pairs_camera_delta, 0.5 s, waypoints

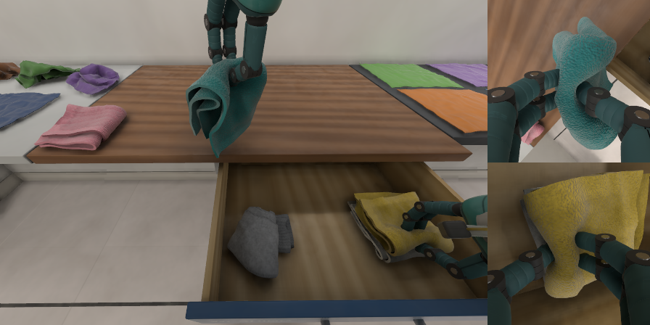R 313 128 305, -1 41 91, -1 -91 41, 17, tips 0 -20 145, 12 13 146, -12 14 146. L -20 -136 252, -23 36 90, 45 86 -23, 7, tips 0 13 145, 12 -11 147, -12 -11 146. Base. Head 0 45. Camera 1037, 0 -71 -71

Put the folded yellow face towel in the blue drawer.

R: position x=+0 y=+2 z=-5 rotation rx=-6.0 ry=+0.0 rz=+0.0 grip=+32 thumb thumb_x=+0 thumb_y=-13 thumb_z=+0 index index_x=+0 index_y=+19 index_z=+1 middle middle_x=+0 middle_y=+19 middle_z=+0 | L: position x=+0 y=+0 z=+0 rotation rx=+0.0 ry=+0.1 rz=+0.1 grip=-7 thumb thumb_x=+0 thumb_y=-13 thumb_z=-5 index index_x=+0 index_y=+11 index_z=-5 middle middle_x=+0 middle_y=+8 middle_z=-3 | base forward=+0 left=+0 turn_left=+0.0
